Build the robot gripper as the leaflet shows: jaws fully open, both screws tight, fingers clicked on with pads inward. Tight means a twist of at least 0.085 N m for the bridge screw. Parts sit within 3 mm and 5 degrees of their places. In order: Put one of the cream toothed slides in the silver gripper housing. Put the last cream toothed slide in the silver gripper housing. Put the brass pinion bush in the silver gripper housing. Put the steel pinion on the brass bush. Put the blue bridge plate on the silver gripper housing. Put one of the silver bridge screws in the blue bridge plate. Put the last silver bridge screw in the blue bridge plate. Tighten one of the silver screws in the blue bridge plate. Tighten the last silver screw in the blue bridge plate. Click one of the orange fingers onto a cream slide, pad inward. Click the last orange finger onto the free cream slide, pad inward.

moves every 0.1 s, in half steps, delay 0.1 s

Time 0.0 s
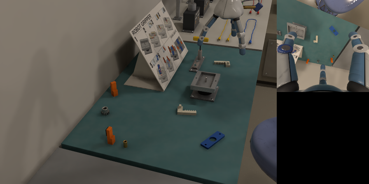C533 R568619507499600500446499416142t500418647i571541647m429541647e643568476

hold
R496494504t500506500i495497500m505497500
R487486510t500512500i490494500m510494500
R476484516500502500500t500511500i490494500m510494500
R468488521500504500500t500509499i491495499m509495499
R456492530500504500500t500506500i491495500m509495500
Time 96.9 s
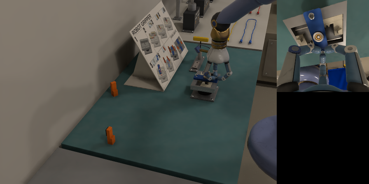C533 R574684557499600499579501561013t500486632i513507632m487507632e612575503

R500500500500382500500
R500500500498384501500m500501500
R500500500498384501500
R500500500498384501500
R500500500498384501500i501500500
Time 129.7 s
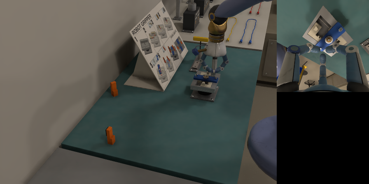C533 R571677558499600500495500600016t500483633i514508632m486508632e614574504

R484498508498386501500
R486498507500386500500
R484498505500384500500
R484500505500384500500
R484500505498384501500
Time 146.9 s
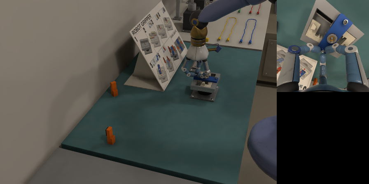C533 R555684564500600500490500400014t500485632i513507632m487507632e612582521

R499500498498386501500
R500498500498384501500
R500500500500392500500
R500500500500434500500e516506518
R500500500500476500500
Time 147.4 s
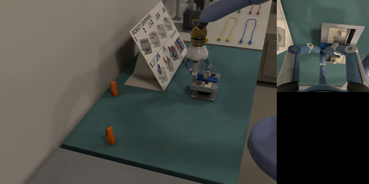C533 R555684564500600500574500433014t500485632i513507632m487507632e616584526

hold
hold
R501500502498504501500t500503500i498499500m502499500
R503500501498510501500t500505500i496498500m504498500
R503500501500524500500
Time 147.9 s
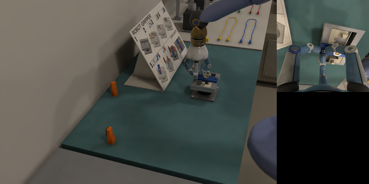C533 R555684564500600499574500432010t500487632i512507632m488507632e617584527

R500500500502542499500t500504500i496498500m504498500
R500500500500572500500t500499500i496498500m504498500
R500500500501598502500t500500499i499500500m500499500
R500500500502608499500t500503498i496498497m503498497
R500500500500608500500t500506496i494496494m506496494
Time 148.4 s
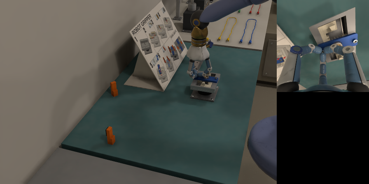C533 R555684564500600500510500401006t500488632i509505633m491505633e614583523

R500500500500610500500t500507496i492495493m508495493
R500498500502610499500
R500498500502610499500i492496494
R500498500500608500500
R500500500500610500500
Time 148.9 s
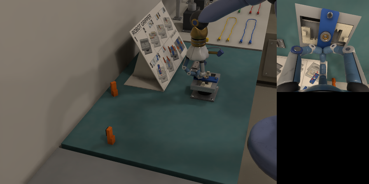C533 R555684564500600500420500441004t500490632i509505632m491505632e609582518

R500500500500610500500
R502498499500610500500
R502498499502610499500
R500498500502610499500
R500498500500610500500
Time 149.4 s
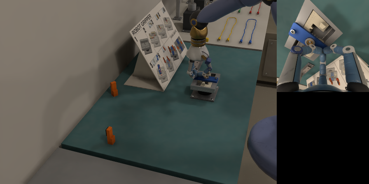C533 R555684564501600500408500540004t500490632i509505632m491505632e604582514

R500498500501610502500
R500500500503610501500
R500500500502610499500
R500498500500610500500
R500498500501610502500
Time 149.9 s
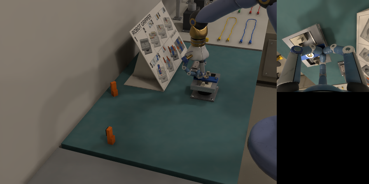C533 R555684564501600500489500599004t500490632i509505632m491505632e600582510

R502498499503610501500
R500500500502610499500
R500500500500608500500
R500498500501610502500
R500498500502610499500
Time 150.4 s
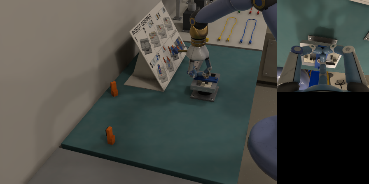C533 R555684564500600499580501559004t500490632i509505632m491505632e595583506

R500498500502610499500
R501500502501610502500e487504487
R501498502501608502500
R501498502502608499500
R500498500502610499500
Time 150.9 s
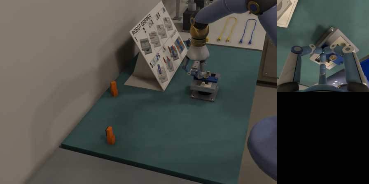C533 R555684564500600500592500461004t500490632i509505632m491505632e590585501

R501498502500604500500
R501498502500564500500
hold
hold
hold
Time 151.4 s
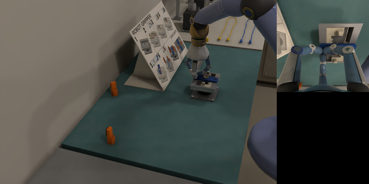C533 R555684564500600500562500422004t500490632i508505632m491505632e587586499

R500498500500494500500t500503498i496498497m504497497
R500498500500486500500t500499500i500499500m501500500
R500500500500468500500i501500500m499501500
R500500500500444500500t500498500i502501500m498501500
R502500499500414500500t500497500i503502500m497502500
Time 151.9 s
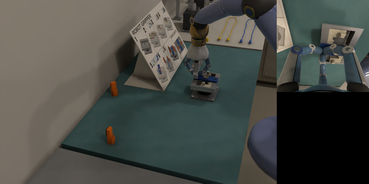C533 R555684564500600500580500440006t500489632i509505632m490506632e589585500

R502500499500394500500t500497500i503502500m497502500
R500500500500386500500
R500500500500384500500t500498500
R500500500498384501500
R500500500498386501500i501501500
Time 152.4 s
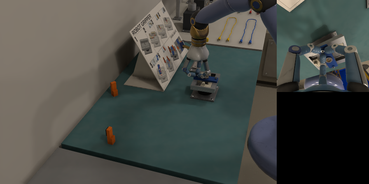C533 R555684564499600500592501540013t500485632i512507632m487507632e595583505

R498498501500384500500i501501501
R500500500500382500500
R500500500500382500500t500500501
R500500500500384500500
R500500500500384500500
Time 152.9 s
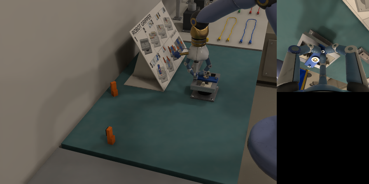C533 R555684564499600500506500600014t500485633i513508633m487507632e600582509

R500500500499384498500
R500498500499384498500
R500500500498384501500
R500500500498384501500
R500500500500384500500
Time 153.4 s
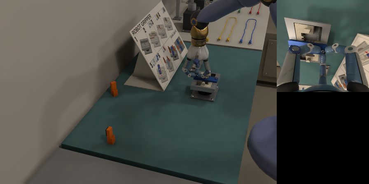C533 R555684564499600500413499549013t500485633i513508633m487507632e605581514

R500500500500386500500
R500500500500386500500t500499500
R500500500500384500500
R500500500500384500500
R500500500500384500500
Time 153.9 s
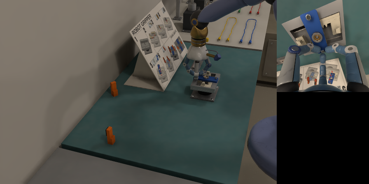C533 R555684564500600500416500445014t500484633i513508633m487507632e609582518

R500500500500384500500
R502500499500384500500
R499500498500384500500
R499500498500384500500
R500500500500386500500
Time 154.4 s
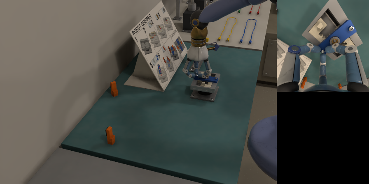C533 R555684564500600500511500401014t500484633i513508632m487507632e613583523

R501500502498384501500
R500500500498392501500
R500500500501432502500
R500498500501478502500
R500498500
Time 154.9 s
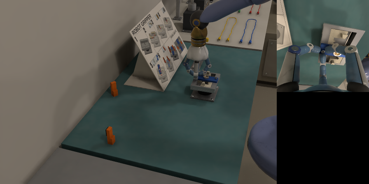C533 R555684564499600500576500435014t500484633i513508633m487507632e617584526

R500500500500500500500
Rt500503500i498498500m502499501
R501500497499504498500t500505500i496497500m504498501
R501500497499510498500t500505500
R500500500500524500500t500505500i496498500m505497500
R500500500500542500500t500500499i500500499m505497500
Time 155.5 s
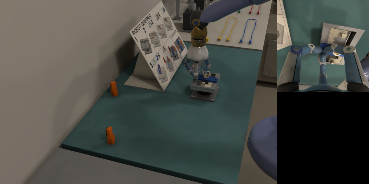C533 R555684564500600500572500430007t500489633i510506633m490506633e616584526

R499500498500570500500t500499499i500500499m503498499
R500500500500596500500t500503498i496498497m503498497
R500500500502608499500t500507497i492496495m505496494
R501500502502610499500t500509495i489494493m508495492
R502500499500610500500i491495494m508495493
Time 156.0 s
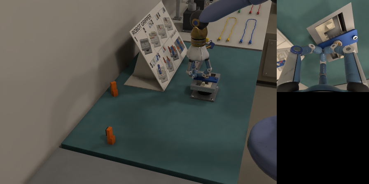C533 R555684564500600500501500400004t500489633i509505632m493505632e612582521

R502500499500610500500
R502500499500610500500i492494494
R502500499500610500500
R502500499500610500500
R502500499500610500500
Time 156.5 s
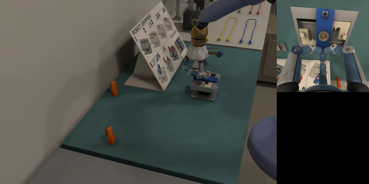C533 R555684564499600500414499450004t500489633i509505632m492505633e608582517

R502500496500610500500
R502500496500610500500
R501500497500610500500
R501500497500610500500
R501500497500610500500
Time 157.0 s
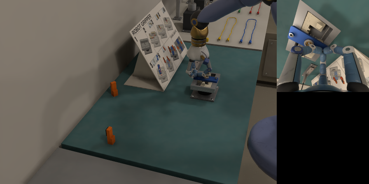C533 R555684564499600500413499550004t500490633i508506632m492505633e604581513

R501500497500608500500
R501500497500608500500
R501500497500610500500e488502489
R501500497502612499500
R501500497502610499500
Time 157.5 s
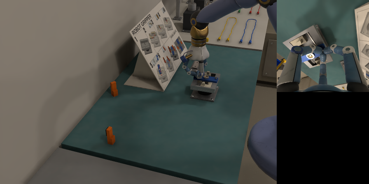C533 R555684564500600500499500600004t500490633i509506632m492506633e600582509

R501500497500608500500
R501500497500610500500i493493494m508493492
R499500498500610500500
R499500498502610499500
R500500500502610499500
